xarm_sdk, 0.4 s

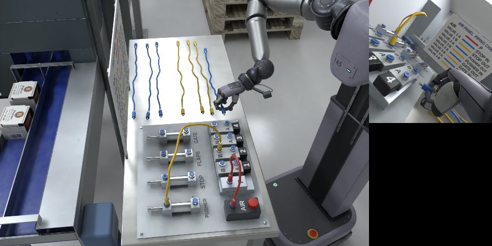R 428 -173 55, 39 10 -91, 91 -21 37, 3, tips 15 28 90, 15 48 91, 5 38 52, -8 36 47. Base. Camera 897 544 893, -29 -62 -73, -91 42 -1
arm.set_servo_cartesian([427.8, -172.8, 54.9, 158.1, -9.9, 81.1])
arm.set_gripper_position(28)
arm.move_thumb(14.6, 27.8, 89.9)
arm.move_index(15.3, 48.2, 91.4)
arm.move_middle(5.4, 37.9, 52.5)
arm.move_ring(-8.4, 35.9, 47.0)
base.move(0.0, 0.0, 0.0)

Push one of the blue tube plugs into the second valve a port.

arm.set_servo_cartesian([445.4, -157.7, 81.5, 146.2, 5.5, 85.3])
arm.set_gripper_position(0)
arm.move_thumb(15.4, 34.5, 87.1)
arm.move_index(16.3, 42.4, 88.4)
arm.move_middle(5.4, 37.9, 52.4)
arm.move_ring(-8.4, 36.0, 46.9)
base.move(-0.1, 0.1, 0.0)
